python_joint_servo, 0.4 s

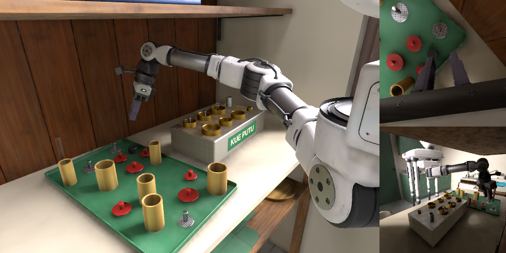R joints 34 100 -85 60 112 -81 137, 916 47 130, 14 38 -91, 94 -34 0, 27. Torso joints 529. Base. Camera 154 345 420, 75 -53 -40, -59 -81 -3
arm.servo_j([0.593, 1.743, -1.488, 1.052, 1.962, -1.419, 2.398])
arm.gripper.move(0.027)
torso.move(0.529)
base.move(0.000, 0.000, 0.000)

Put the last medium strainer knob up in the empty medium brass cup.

arm.servo_j([0.407, 1.700, -1.506, 0.890, 1.955, -1.396, 2.315])
